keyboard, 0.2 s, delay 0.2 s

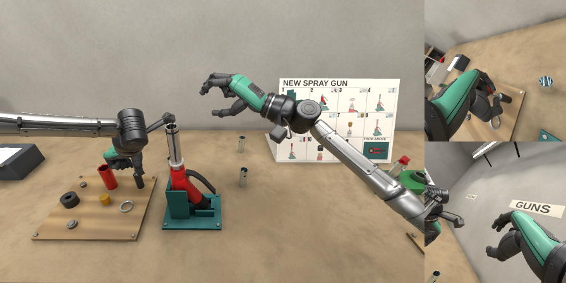R -3 199 447, -76 49 42, -43 -87 25, 45, tips 15 17 124, 23 77 125, 6 77 125, -10 40 66, -22 39 59. L -228 390 387, -1 100 0, 76 0 -65, 7, tips 17 -31 107, 18 -63 108, 6 -43 74, -10 -40 66, -21 -39 60. Base. Head 0 22. Camera 1210, 0 59 81, 100 0 0

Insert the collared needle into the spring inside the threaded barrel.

L> x6 index 1 4 0
